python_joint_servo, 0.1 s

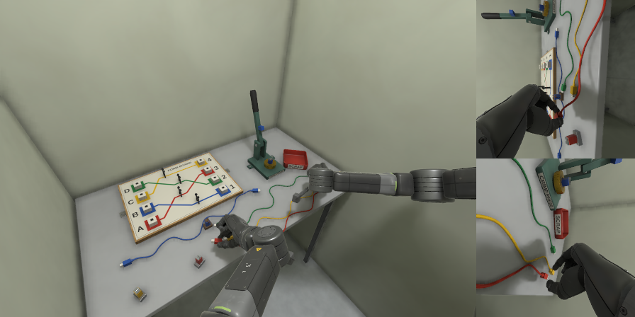R joints 34 26 -52 85 -11 -106 46, 463 -318 46, -31 -61 -73, 89 -45 0, 12, tips 15 27 125, 15 65 126, 7 44 75, -10 40 66, -22 39 60. L joints 64 33 -100 97 4 -63 40, 535 147 66, 46 50 -73, -74 67 0, 1, tips 15 -36 124, 16 -59 125, 7 -45 63, -11 -43 56, -22 -42 51. Torso joints 346. Base. Camera 241 359 674, 57 -53 -63, -68 -74 1
right.servo_j([0.589, 0.454, -0.907, 1.478, -0.197, -1.844, 0.804])
right.gripper.move(0.012)
right.move_thumb(0.015, 0.027, 0.125)
right.move_index(0.015, 0.065, 0.126)
right.move_middle(0.007, 0.044, 0.075)
right.move_ring(-0.010, 0.040, 0.066)
right.move_little(-0.022, 0.039, 0.060)
left.servo_j([1.111, 0.579, -1.745, 1.689, 0.064, -1.092, 0.691])
left.gripper.move(0.001)
left.move_thumb(0.015, -0.036, 0.124)
left.move_index(0.016, -0.059, 0.125)
left.move_middle(0.007, -0.045, 0.063)
left.move_ring(-0.011, -0.043, 0.056)
left.move_little(-0.022, -0.042, 0.051)
torso.move(0.346)
base.move(0.000, 0.000, 0.000)

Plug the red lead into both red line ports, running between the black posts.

right.servo_j([0.573, 0.485, -0.921, 1.525, -0.195, -1.807, 0.778])
right.move_index(0.015, 0.066, 0.126)
right.move_ring(-0.010, 0.040, 0.067)
right.move_little(-0.021, 0.039, 0.060)
left.servo_j([1.118, 0.590, -1.724, 1.675, 0.091, -1.118, 0.694])
left.move_thumb(0.016, -0.049, 0.120)
left.move_index(0.018, -0.047, 0.121)
left.move_middle(0.007, -0.045, 0.062)
left.move_ring(-0.010, -0.043, 0.056)
